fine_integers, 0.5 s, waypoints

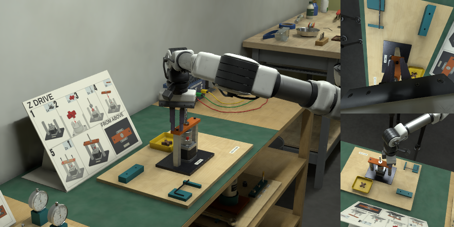R 764 29 161, 1 0 -100, 92 38 0, 16. Base. Camera 24 1317 761, 48 -81 -35, -86 -51 0
76384,2861,16087,17445,26041,16,1588,0,0,0

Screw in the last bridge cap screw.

76378,2867,16095,17550,25969,17,0,-12,0,0
